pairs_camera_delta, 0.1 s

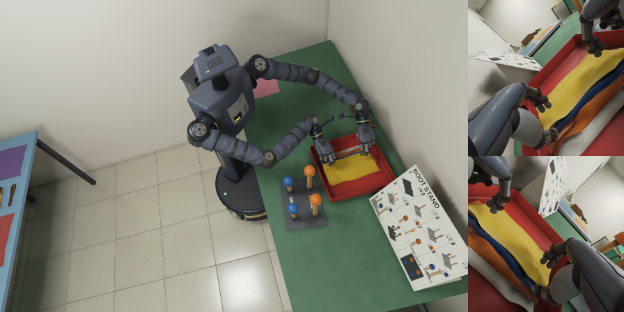R 480 19 1574, 26 69 68, 36 58 -73, 37, tips 15 21 125, 24 73 126, 6 73 126, -10 40 66, -21 39 60. L 649 -32 1563, 26 69 68, 7 -71 70, 37, tips 15 -21 125, 23 -73 126, 6 -73 126, -10 -40 66, -21 -39 60. Base. Camera 1489, -21 -50 -84

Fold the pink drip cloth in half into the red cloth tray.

R: position x=-5 y=-10 z=-14 rotation rx=+1.6 ry=-0.8 rz=-0.9 grip=+15 thumb thumb_x=+0 thumb_y=-8 thumb_z=+0 index index_x=+0 index_y=+6 index_z=+0 middle middle_x=+0 middle_y=+6 middle_z=+0 ring ring_x=+0 ring_y=+0 ring_z=-1 little little_x=+0 little_y=+0 little_z=+0 | L: position x=-5 y=-11 z=-14 rotation rx=+1.7 ry=-0.6 rz=-0.7 grip=+15 thumb thumb_x=+0 thumb_y=+8 thumb_z=+0 index index_x=+0 index_y=-7 index_z=+0 middle middle_x=+0 middle_y=-6 middle_z=+0 ring ring_x=+0 ring_y=+0 ring_z=+0 little little_x=+0 little_y=+0 little_z=+0 | base forward=+0 left=+0 turn_left=+0.0
